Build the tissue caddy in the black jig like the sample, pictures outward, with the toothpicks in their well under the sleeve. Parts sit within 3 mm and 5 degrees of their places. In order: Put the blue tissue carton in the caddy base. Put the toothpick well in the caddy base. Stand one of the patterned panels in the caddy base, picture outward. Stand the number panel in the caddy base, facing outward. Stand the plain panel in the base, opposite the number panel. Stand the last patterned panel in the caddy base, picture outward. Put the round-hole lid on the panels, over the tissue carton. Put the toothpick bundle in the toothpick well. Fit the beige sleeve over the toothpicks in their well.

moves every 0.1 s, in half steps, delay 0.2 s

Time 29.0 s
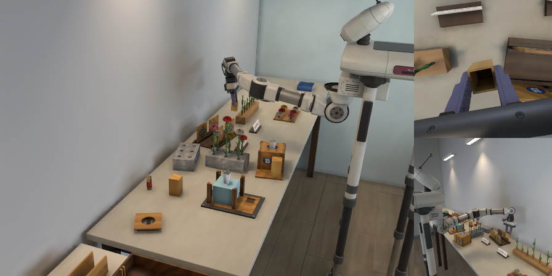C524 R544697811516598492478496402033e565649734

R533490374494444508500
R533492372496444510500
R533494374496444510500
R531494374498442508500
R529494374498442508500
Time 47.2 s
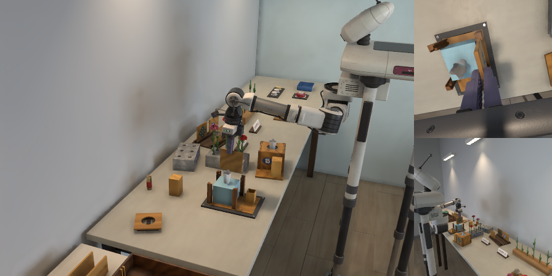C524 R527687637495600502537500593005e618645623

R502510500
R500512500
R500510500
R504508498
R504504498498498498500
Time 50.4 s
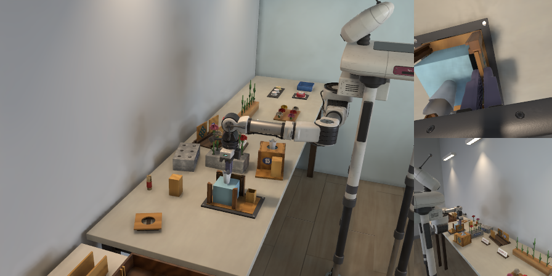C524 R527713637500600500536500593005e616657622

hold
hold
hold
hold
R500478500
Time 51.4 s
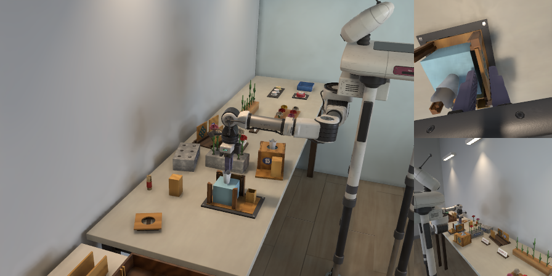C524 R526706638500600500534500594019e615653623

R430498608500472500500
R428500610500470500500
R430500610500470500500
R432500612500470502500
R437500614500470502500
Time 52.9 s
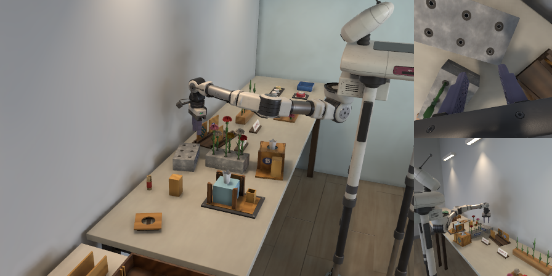C524 R492701724500600500459500591045e567648673

R527498628500470500500e482504576
R533500626502470500500
R535500624500470500500
R539500622500470500500
R541500620500470500500
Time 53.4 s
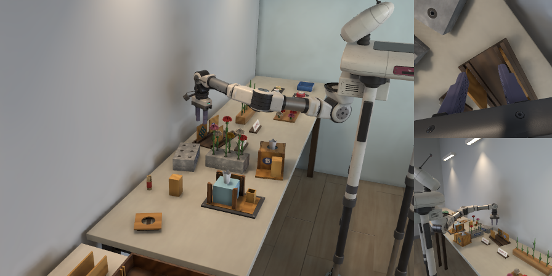C524 R498701756500600500436500576045e562648692

R542500612502472500500
R538500600500476500500
R530500576500482500500
R520500552500488500500
R510500524
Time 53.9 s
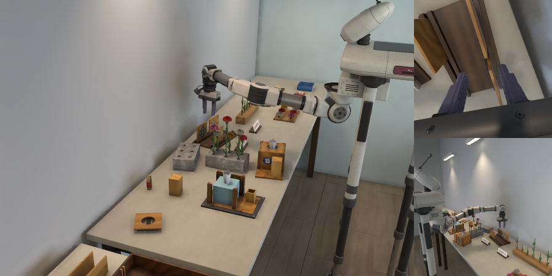C524 R507701784500600500419500558045e561648712

R504500508502498500500
hold
hold
hold
R506514512500500500479
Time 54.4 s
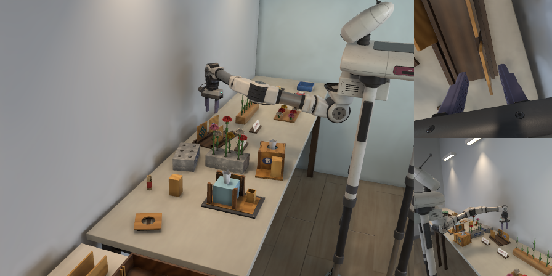C524 R510701791500600500416500554045e561648717

R512530522
R512544524
R508546514
R504544506
R500538502
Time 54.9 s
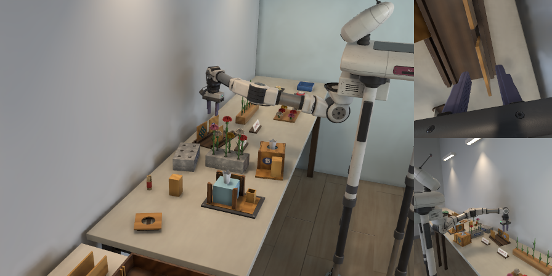C524 R512707795500600500416500554030e561650719

R500524500
hold
hold
hold
hold
R500500500500500500476
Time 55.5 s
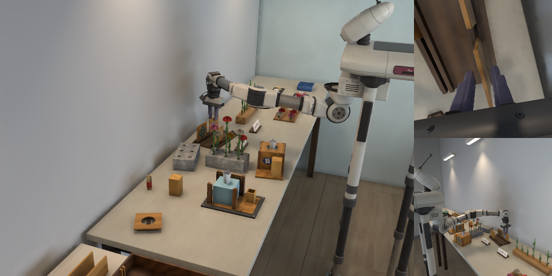C524 R512713795500600500416500554024e561654719

hold
hold
hold
hold
hold
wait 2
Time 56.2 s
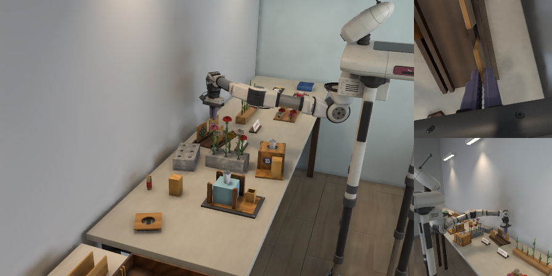C524 R512713795500600500416500554005e561654719

R500478500
R500452500
R502418498
R506400494
R516384482
R528384468498498500500
R544398448
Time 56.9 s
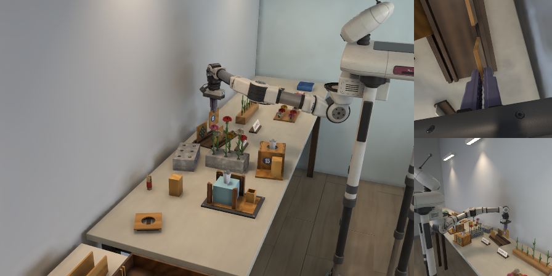C524 R513699795500600500416500554005e562647719

R558418432500498500500
R572446416500498500500
R580468408500496498500e515476384
R584486404498496498500e521488382
R584496402
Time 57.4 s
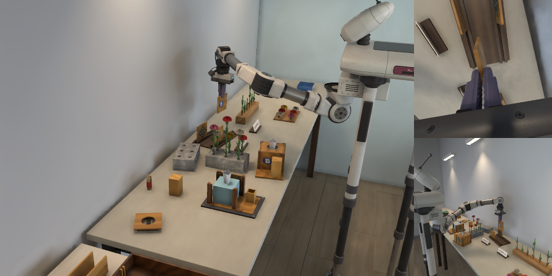C524 R525676781499600500415499552005e565633701

R584502402498498498500
R584502400498496498500
R582502400
R580502398500496498500e554506392
R574502392500496498500e562512392
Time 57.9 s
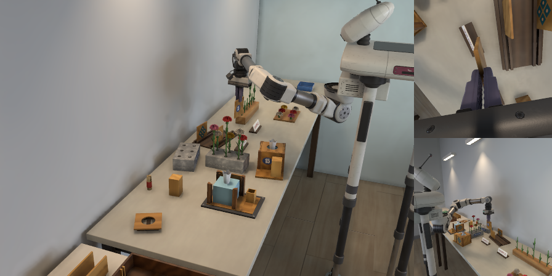C524 R546674757499600499413500550005e573630672

R566500388498496498500e570516394
R557500384498496498500e578520398
R547500380e586528400
R535502374500496500500e610508404
R525502372498496500500e618504415
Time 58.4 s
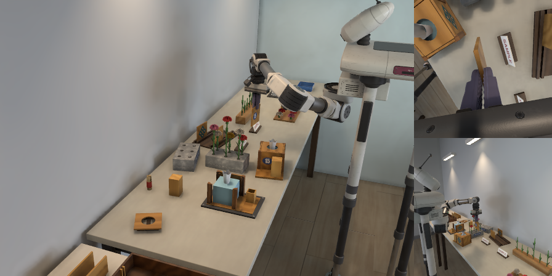C524 R564674730499600498412500547005e589632646

R513500370498496500500e620504429
R501500370498496500500e618502443
R487500370498496500500e606506454
R479500372498496500500e594494472
R467500376498496500500e574498480
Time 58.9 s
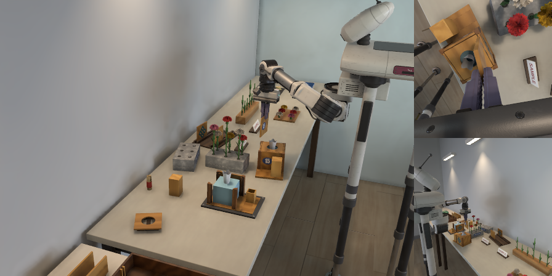C524 R569675699499600498410500544005e618634626

R459500376498496500500e552504486
R451500380e526518488
R447502382498496500500e518500496
R443500384e510484504
R443498384498496502500e500488504
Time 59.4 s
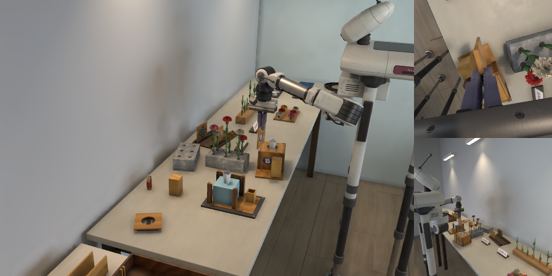C524 R561674667499600497409501541005e635636621

R441498386498496502500
R441502386
R441506386498498502500
R442510390498496502500
R450534408
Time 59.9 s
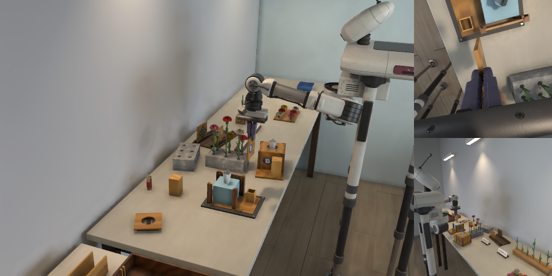C524 R547674638499600496408501538005e634635621

R462558432
R478562462
R488548486
R494526500498500500500
hold
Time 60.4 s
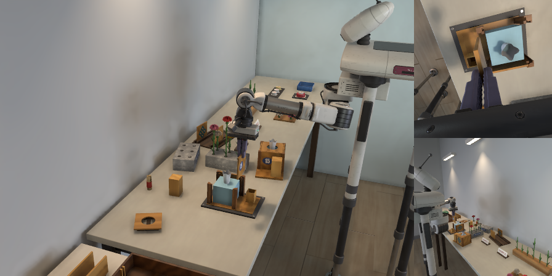C524 R537684617499600496407500537005e627641621

R498502502
hold
hold
R500502502
R500508502
R500512500502500502500
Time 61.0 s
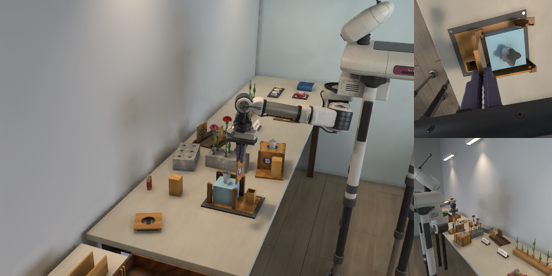C524 R536687617499600495407501537005e626642621

R500512500
R500510500
R500506504
R502504504502500498500
R500504500506500498500
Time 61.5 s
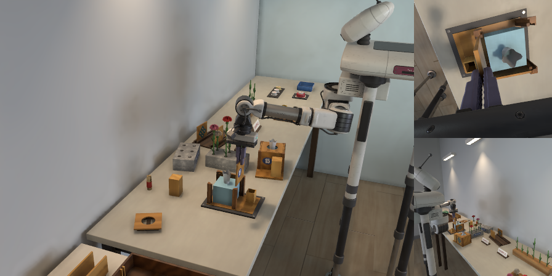C524 R536690617498600496407500537005e627644621

R498506496508500496500
R500506494508500496500
R504504496
R504506496
R502508498
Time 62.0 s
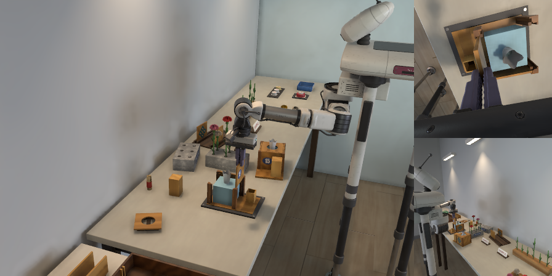C524 R536691617500600500407500536005e625645621

R500512500
R498512500
R498508500
hold
hold
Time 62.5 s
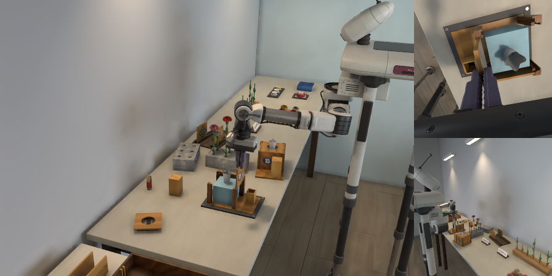C524 R536693617500600501407500537005e626646620

R500520500
R500540500
R500558500
R500562500
R500560500
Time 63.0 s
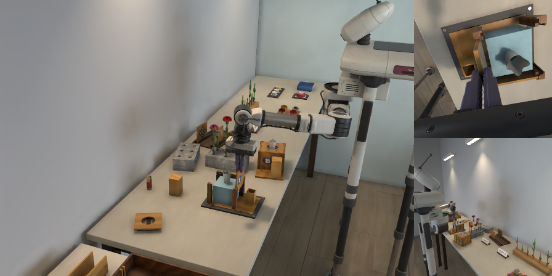C524 R536698617500600501407500537005e626648620

R500554500
R500542500
R500530500
R500516500
hold
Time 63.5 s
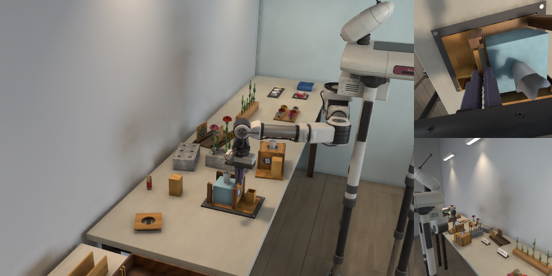C524 R536712617500600501407500536005e626655619

hold
R500500500500500500514
hold
hold
hold
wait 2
